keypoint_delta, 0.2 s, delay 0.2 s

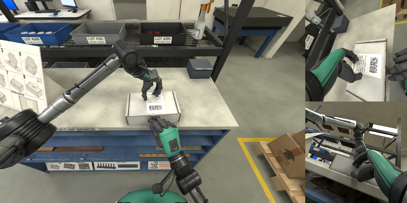R -3 410 252, -53 30 79, -1 -94 35, 17, tips 15 30 124, 23 63 126, 7 61 124, -10 40 66, -21 39 60. L -9 359 363, -11 99 -8, -73 -13 -66, 41, tips 15 -20 124, 24 -77 125, 7 -75 126, -10 -40 66, -21 -40 59. Base. Head 0 42. Camera 643, 0 74 68, 100 0 0

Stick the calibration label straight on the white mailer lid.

R500501504500505498500497502t500501500i500500501m500510504r500501500l500500500 L503505465501499500494499494t500500500i500504500m500500501r500500500l500500500 B500500500 E501500
